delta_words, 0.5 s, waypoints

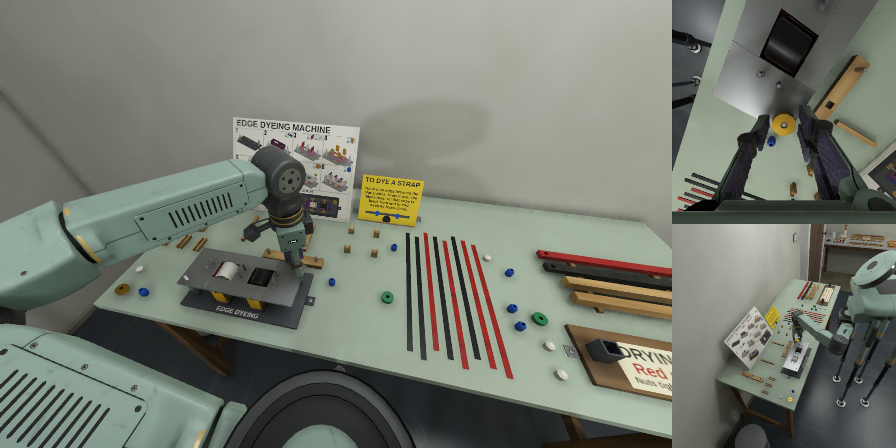R -95 453 336, 0 100 0, -32 0 95, 37. Base. Camera 552, 0 70 72, 100 0 0

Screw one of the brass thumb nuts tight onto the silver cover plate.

R right 0 ccw 3 close 37 B500500500
